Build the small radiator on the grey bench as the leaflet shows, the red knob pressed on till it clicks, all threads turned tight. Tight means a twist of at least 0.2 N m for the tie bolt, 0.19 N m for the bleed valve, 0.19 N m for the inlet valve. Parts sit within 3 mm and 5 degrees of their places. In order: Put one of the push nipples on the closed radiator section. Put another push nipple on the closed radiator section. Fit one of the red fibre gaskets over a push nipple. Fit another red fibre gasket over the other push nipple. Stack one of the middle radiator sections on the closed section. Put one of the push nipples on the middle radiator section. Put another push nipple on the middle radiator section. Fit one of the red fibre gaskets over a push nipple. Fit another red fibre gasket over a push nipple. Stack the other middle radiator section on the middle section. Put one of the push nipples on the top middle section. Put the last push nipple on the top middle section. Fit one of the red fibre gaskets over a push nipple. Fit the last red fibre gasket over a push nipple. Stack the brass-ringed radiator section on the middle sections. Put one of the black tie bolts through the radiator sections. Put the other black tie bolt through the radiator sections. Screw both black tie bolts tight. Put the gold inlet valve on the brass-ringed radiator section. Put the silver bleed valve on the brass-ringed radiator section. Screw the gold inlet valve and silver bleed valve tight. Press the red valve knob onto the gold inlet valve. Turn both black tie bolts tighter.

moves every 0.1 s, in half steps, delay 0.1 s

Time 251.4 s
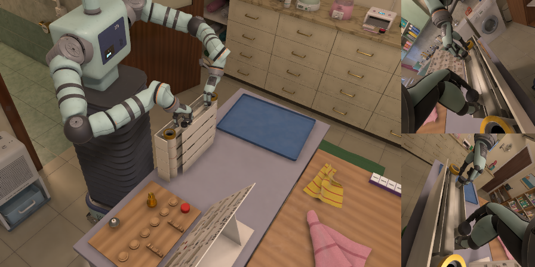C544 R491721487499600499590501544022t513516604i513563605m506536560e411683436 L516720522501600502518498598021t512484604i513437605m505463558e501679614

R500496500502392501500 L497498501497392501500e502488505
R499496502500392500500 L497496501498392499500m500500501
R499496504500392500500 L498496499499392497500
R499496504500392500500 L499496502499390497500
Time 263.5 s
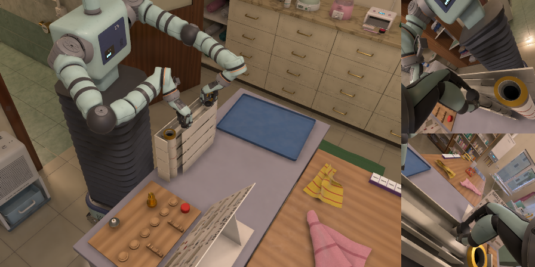C544 R492721486500600500578500437015t513520605i513558605m505537553e428678443 L516721521500600501596499528015t513479604i512442605m505463553e494674580

R498496506511478493500t500495500i500505500m500500501 L498498506498404499500t500505500i500495500m500500501
R497494503522486487500m500499505 L498496506498400499500m500501505
R494496500527488484500t500497500m500499506 L497496503497400501500m500501506
R493498495527488484500m500499506 L497498501497402501500m500501506
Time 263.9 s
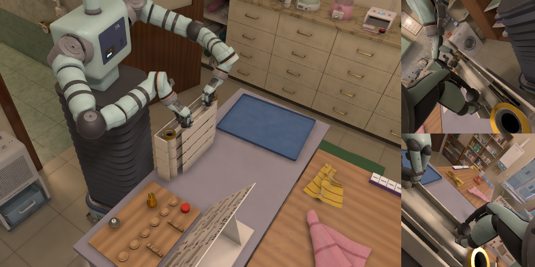C544 R492721487506599511586501449021t513516605i513562605m505537556e420681439 L516721522501600502553498585021t513484604i512437605m505463556e499681602

R496498494527488484500m500500505 L497498501498404499500m500500505
R497500497528488487500 L497496501498402499500
R497500497528490487500 L497498501497402501500
R499500497528490487500 L497498501497404501500
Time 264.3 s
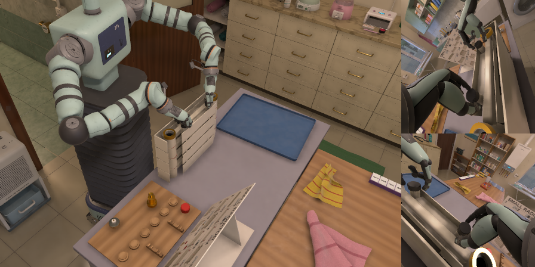C544 R491721486515593533590501457022t513515605i513563605m505536562e408684435 L516721522500600501480499598022t513484604i512437605m505464561e501680616

R498500499528488487500 L497496501498402499500
R496500499530488487500 L499496502497408501500
R497500497529488489500 L501496504488438509500
R499500497529490489500 L502496507480470514500
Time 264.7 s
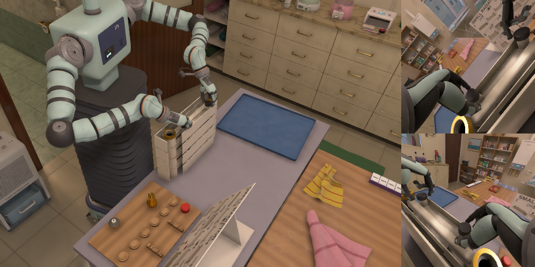C544 R491721486519582554594500466022t513515605i513563605m505536562e398686433 L515720521499600498423500563022t513485604i512436605m505464562e501678613

R499500502529490491500 L503498510477486517500m500500501
R499500502526490492500 L500498511475490516500
R499498502517494493500 L501498509473488516500
R499496502 L502498507473488516500
